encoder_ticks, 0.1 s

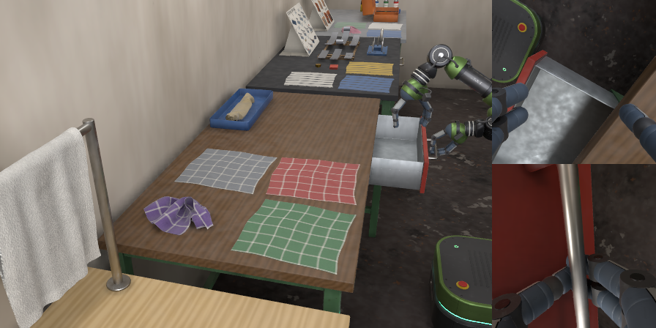R joints -76 -24 85 -91 -75 -61, 323 -69 751, 68 0 -73, -73 1 -68, 0, tips 0 -3 142, 12 2 145, -12 3 145. L joints -11 -8 128 -22 -86 -149, 439 193 962, 0 0 -100, 91 42 0, 80, tips 0 49 145, 12 -48 146, -12 -48 146. Torso joints 684. Base. Camera 532 1821 1585, 26 -85 -45, -96 -28 -3
1180,1771,3010,1015,1193,1357,0,0,-3,142,12,2,145,-12,3,145,1920,1952,3506,1793,1071,349,80,0,49,145,12,-48,146,-12,-48,146,684,0,0,2048

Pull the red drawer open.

1120,1762,3022,1047,1142,1352,0,0,11,134,12,-21,131,-12,-13,136,1920,1951,3507,1792,1072,350,80,0,50,145,12,-48,146,-12,-49,146,684,0,0,2048
